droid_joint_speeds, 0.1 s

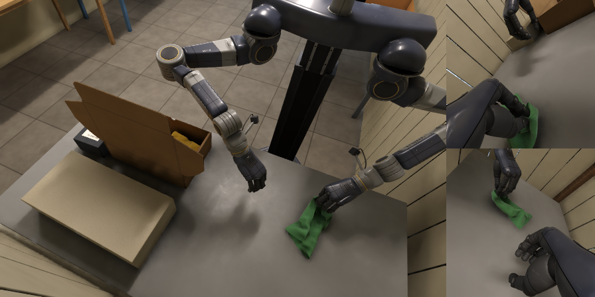R joints 49 83 -99 106 91 -47 -17, 430 -74 899, 0 0 -100, 34 94 0, 30, tips 15 24 125, 21 69 125, 4 70 126, -13 70 122, -27 72 109. L joints 86 79 -127 118 84 -11 -27, 378 176 836, 20 -21 -96, -64 71 -29, 0, tips 13 -39 124, 22 -49 125, 5 -50 125, -13 -47 122, -28 -49 110. Torso joints 550. Base. Camera 858 -24 1642, -55 -21 -81, -40 92 4

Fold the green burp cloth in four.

[0.00, 0.00, 0.01, -0.01, 0.01, -0.01, -0.01, 0.68, 0.000, 0.000, 0.000, 0.000, 0.000, 0.000, 0.000, 0.000, 0.000, 0.000, 0.000, 0.000, 0.000, 0.000, 0.000, 0.28, -0.16, -0.15, 0.05, 0.23, -0.02, -0.53, 1.00, 0.000, 0.000, 0.000, 0.000, 0.000, 0.000, 0.000, 0.000, 0.000, 0.000, 0.000, 0.000, 0.000, 0.000, 0.000, -0.004, 0.000, 0.000, 0.00]
